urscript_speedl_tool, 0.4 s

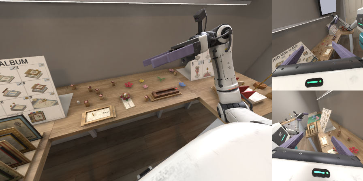R 50 144 309, -93 27 -24, -11 43 90, 128. L -426 137 29, 59 7 81, 78 21 -59, 128. Base. Head -29 42. Camera 416, 0 67 74, 100 0 0

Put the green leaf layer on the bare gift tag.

speedl(in_tool([-0.158, 0.266, -0.023, -1.27, -0.51, 0.30]), a=5) # right
rq_move(0) # right
speedl(in_tool([0.000, 0.000, 0.000, 0.00, 0.00, 0.00]), a=5) # left
rq_move(0) # left
set_base([0.000, 0.000, 0.000])
set_head([0.00, 0.00])
